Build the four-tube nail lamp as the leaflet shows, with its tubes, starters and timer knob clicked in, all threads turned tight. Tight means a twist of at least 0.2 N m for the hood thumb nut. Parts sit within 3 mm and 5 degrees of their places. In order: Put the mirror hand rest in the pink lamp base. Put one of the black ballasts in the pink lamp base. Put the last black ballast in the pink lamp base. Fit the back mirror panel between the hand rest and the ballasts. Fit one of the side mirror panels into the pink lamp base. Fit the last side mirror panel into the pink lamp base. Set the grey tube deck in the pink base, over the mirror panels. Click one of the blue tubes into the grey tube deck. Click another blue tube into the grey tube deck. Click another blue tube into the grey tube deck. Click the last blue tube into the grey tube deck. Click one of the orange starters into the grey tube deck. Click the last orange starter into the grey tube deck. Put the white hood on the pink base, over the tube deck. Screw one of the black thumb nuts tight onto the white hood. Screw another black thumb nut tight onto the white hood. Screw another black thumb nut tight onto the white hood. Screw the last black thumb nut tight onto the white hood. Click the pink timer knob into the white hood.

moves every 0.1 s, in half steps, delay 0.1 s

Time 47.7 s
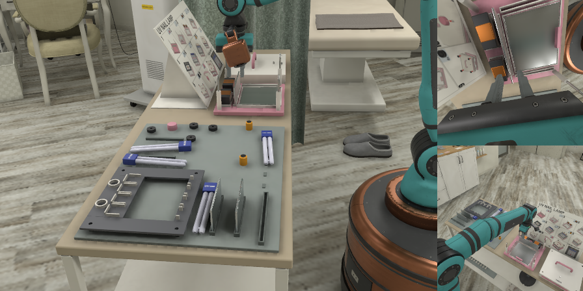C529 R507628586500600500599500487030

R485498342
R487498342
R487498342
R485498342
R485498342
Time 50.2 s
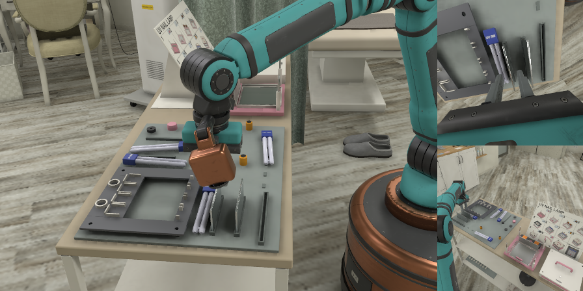C529 R493632443500600500599500486030

hold
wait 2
R502504501
R502512501
R502528501
R502538501
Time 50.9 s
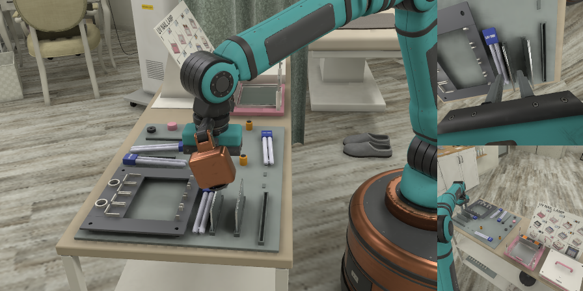C529 R492633443500600500599500486030

R502540501
R502534501
R502522501
R502514501
R504506501
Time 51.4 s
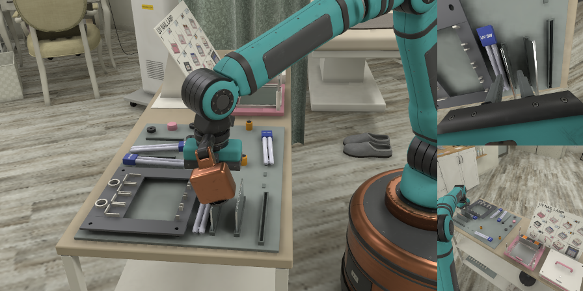C529 R492641443500600500599500486030

hold
hold
hold
R502496501500500500470
hold
hold
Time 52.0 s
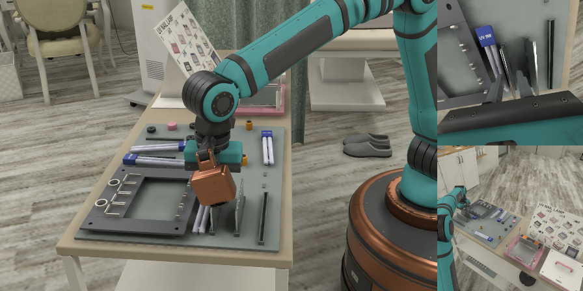C529 R492642443500600500599500486018

hold
hold
hold
R502484501
R504468501
R504436507
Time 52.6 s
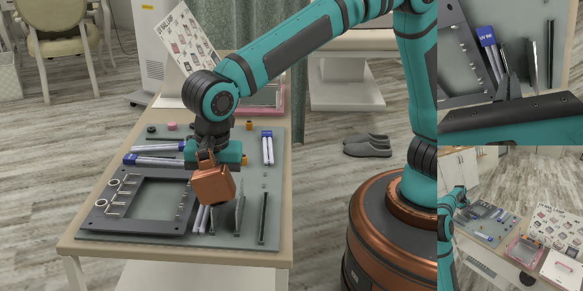C529 R492641443500600500599500486003

R508412521500504500500
R513392549500518500500
R522388577498536499500
R526394605498554501500
R532410621498566501500
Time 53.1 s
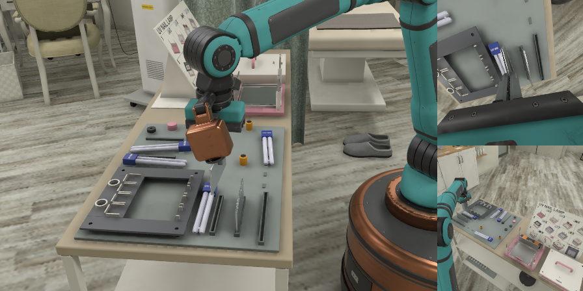C529 R495621453500600499596500472003

R534432635498576501500
R536448642497582503500
R537462646499586504500
R537474648499588504500
R538486650499588504500
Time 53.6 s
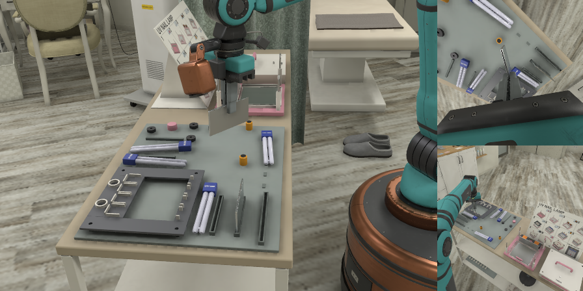C529 R502608484497600497562500421003

R537494654499586504500
R537496654501580504500
R537498654503574505500
R537498652503560503500
R539498653501546502500
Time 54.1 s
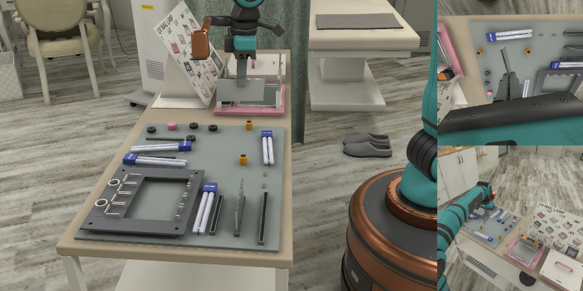C529 R510607518493600499503499400003

R539498653501528502500
R539498653
R537498652
R536500650
R535506639
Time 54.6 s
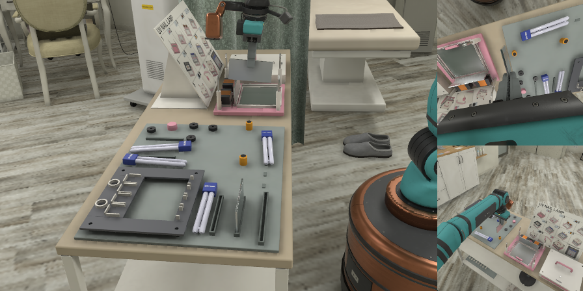C529 R518607552491600500486499401003

R531520623
R525550595
R517580565
R511598534502498499500
R504598514
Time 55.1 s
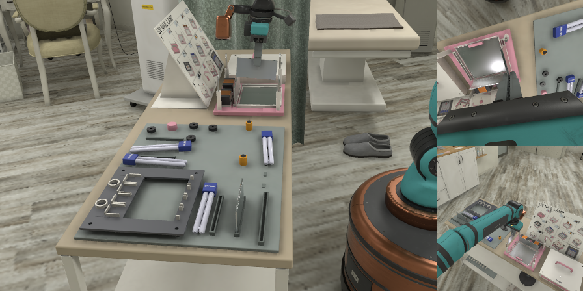C529 R524617575492600500486499401003

R503584503
R502568501
R502546501
R500528500
R502512499
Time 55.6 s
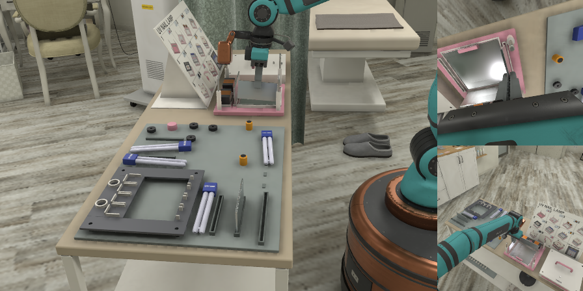C529 R524634576492600501487500401003

hold
hold
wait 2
R500498500
R499498502
R501502502
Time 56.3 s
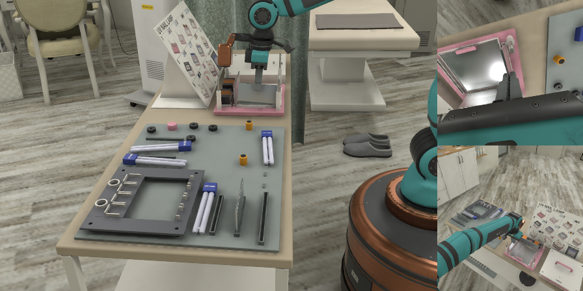C529 R524635576492600501487500401003

R502506501
R504510499
R504510499
R506510500501500498500
R502510501499500496500
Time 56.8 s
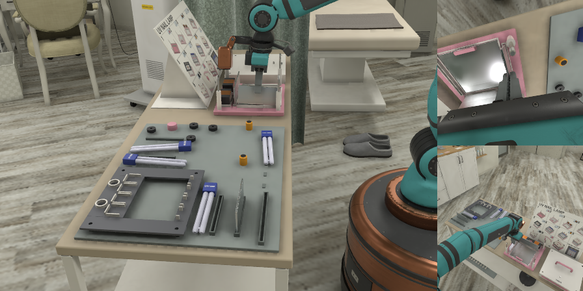C529 R524637576492600501487500401003

R500510500498500491500
R498508501497500489500
R498508501499500489500
hold
hold
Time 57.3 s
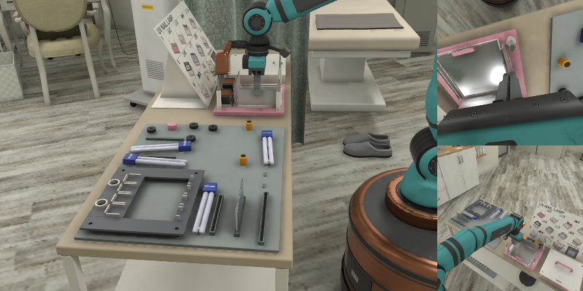C529 R523639576499600500487500401003

R500500500500500500500
hold
hold
R502498501
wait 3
R502498501500500500527
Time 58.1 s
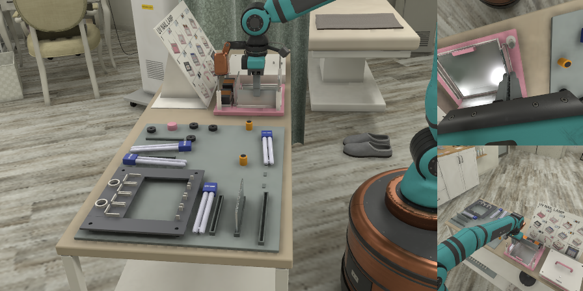C529 R523640576500600500487500401003

hold
hold
hold
hold
hold
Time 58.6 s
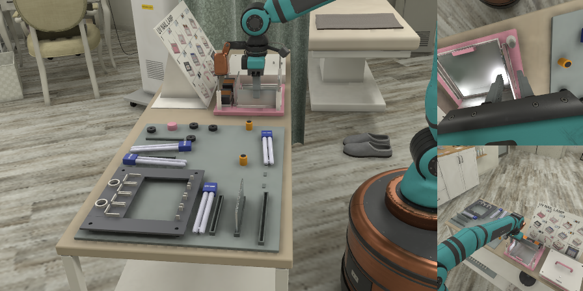C529 R523640576500600500487500401030

hold
R502484499
R503468497
R501446484500496500500
R497434466500492500500
R491444424500482500500
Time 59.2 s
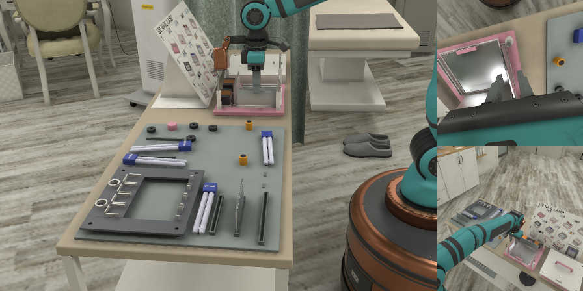C529 R523634574500600500488500401030

R485462385500470500500
R482484353500458500500
R479494340500452500500
R481498336498446499500
R481500336498442499500
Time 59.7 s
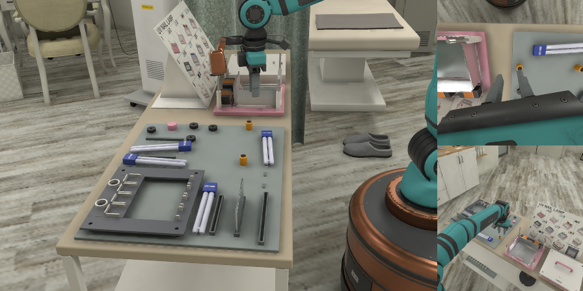C529 R519627546500600501515501401030

R481498336498440501500
R479498336498438501500
R479498336498436499500
R480500338498436499500
R481500336498436499500
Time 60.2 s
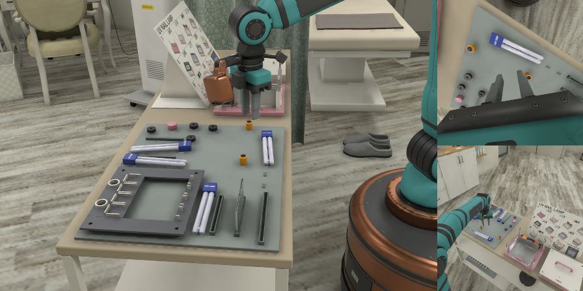C529 R514627510500600501559501419030

R481498336498436499500
R479498336498438499500
R478500338498440499500
R479500340498446499500
R482498347498450499500
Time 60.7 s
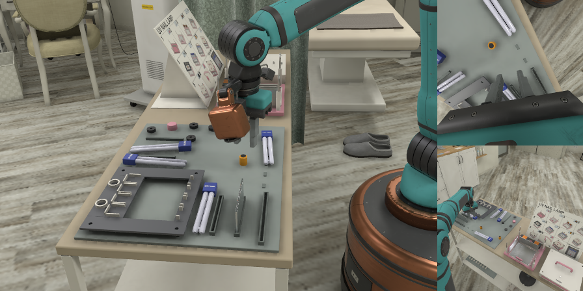C529 R509628473500600501590501456030

R483498362498460499500
R484500381498466501500
R488508405498476501500
R490514426498482499500
R496518457
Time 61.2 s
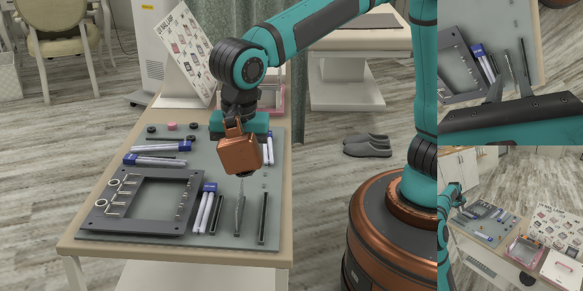C529 R505628445500600501599500483030

R499518481
hold
hold
hold
hold
R502506501
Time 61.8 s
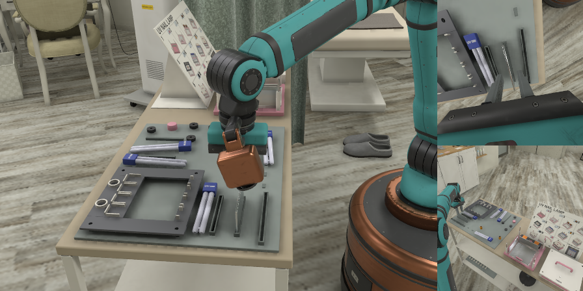C529 R505631441500600500599500485030

R502514501
R502528501
R502536501
R502540501
R502534501
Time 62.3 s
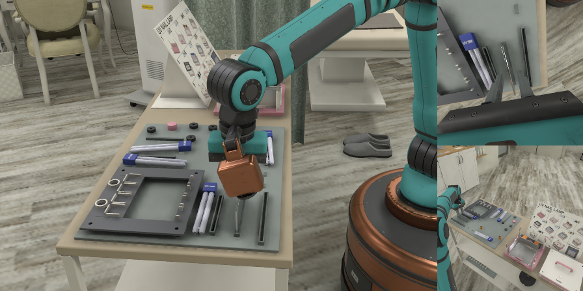C529 R505637441500600500599500485030

R504524501
R504514501
hold
R502500501
hold
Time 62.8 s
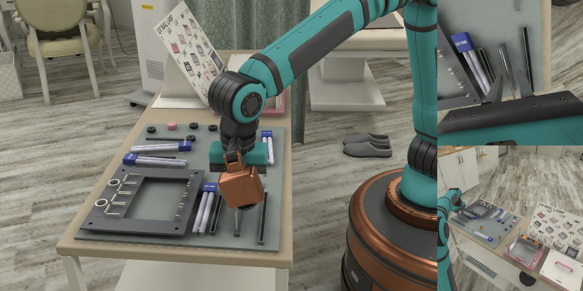C529 R505642441500600500599500485030

hold
R502496501499500502470
hold
hold
hold
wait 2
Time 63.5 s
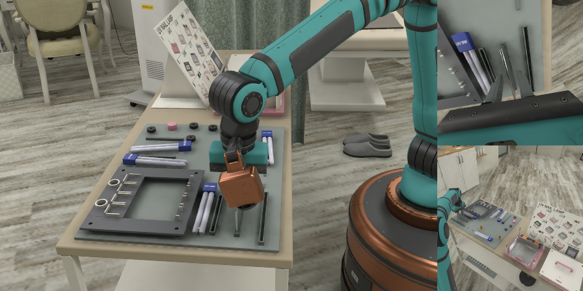C529 R505642441500600500599500485030

hold
hold
hold
hold
R502484501
R503468503
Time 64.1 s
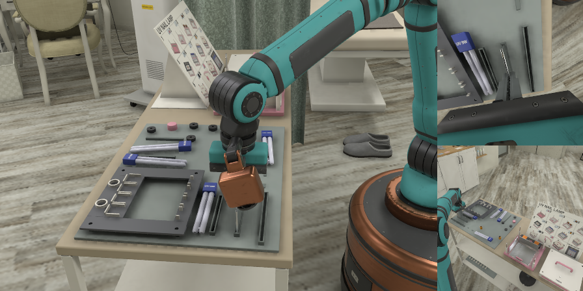C529 R505642441500600500599500485003

R506436516
R507414535
R511402572
R518410605
R522430633
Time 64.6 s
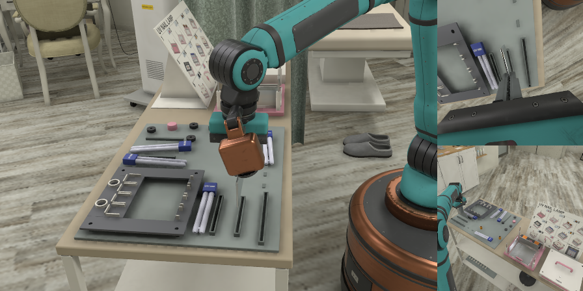C529 R506627449499600500599500486003

R524452646
R524474655
R526488657
R525496659
R525498659502502499500
